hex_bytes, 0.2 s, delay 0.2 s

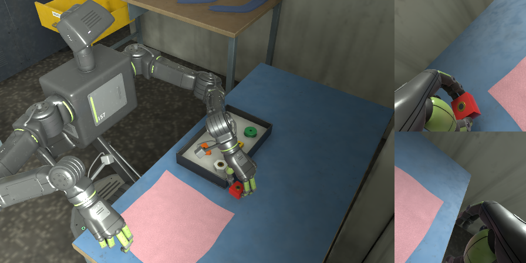R -214 843 486, 0 100 0, 79 0 -62, 57, tips 15 11 124, 24 82 125, 6 83 125, -10 40 66, -22 39 59. L 126 918 701, 0 100 0, -72 0 69, 34, tips 15 -23 124, 24 -72 125, 6 -72 124, -10 -40 61, -21 -39 55. Base. Camera 983, 0 69 72, 100 0 0

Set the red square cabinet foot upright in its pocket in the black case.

80B7FE7FB80080080068380080080080080080080080080080080080080080080066F9907A68078117B6CB58008008008008008007F97FE80C8017FA7F3800800800800800800
